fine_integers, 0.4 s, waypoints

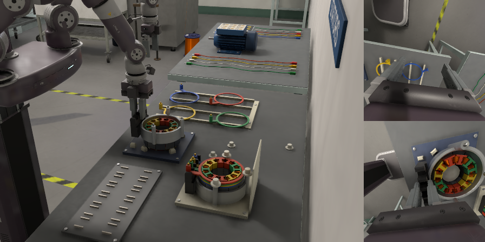R 415 41 101, 0 -1 -100, 100 0 0, 19. L 297 475 189, 0 0 -100, 0 100 0, 94. Base. Camera 911 -1053 687, -26 85 -46, 96 29 -1
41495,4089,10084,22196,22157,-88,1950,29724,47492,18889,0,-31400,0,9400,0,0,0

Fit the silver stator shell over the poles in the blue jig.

41573,4043,7473,22162,22119,6,16,29720,47486,18896,-1,-31388,-17,9400,9,-11,0
